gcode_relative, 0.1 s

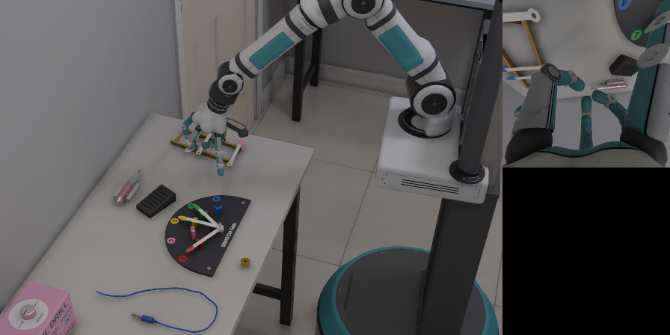R 671 149 918, 37 9 -92, 79 49 37, 18, tips 0 -17 133, 113 -37 129, 10 14 133, -10 14 132, -112 -37 129. Base. Camera 118 1764 2300, 18 -74 -65, -97 -24 0

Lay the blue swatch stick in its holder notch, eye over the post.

G91 G1 X8.7 Y-20.0 Z-3.8 A0.5 B3.4 C-5.2 S19.0
